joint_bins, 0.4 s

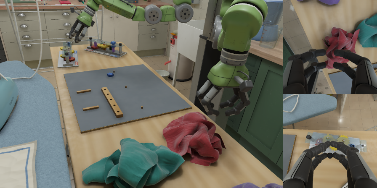R joints 18 -13 86 39 41 -94 99, 637 -319 124, 58 4 -82, 5 -100 -1, 0, tips 18 -5 146, 18 8 146, -18 15 147, -18 -15 147. L joints 49 -4 84 37 109 160 -138, 378 535 125, 0 0 -100, 95 -32 0, 17, tips 18 16 131, 18 -16 131, -18 -16 130, -18 16 130. Torso joints 703. Base. Camera 787 893 454, -37 -79 -49, -91 40 4

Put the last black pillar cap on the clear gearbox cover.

150 178 97 100 121 143 123 1 128 128 128 128 128 128 128 128 128 128 128 128 128 128 128 128 128 128 128 34 128 128 128 128 128 128 128 128 128 128 128 128 128 128 128 128
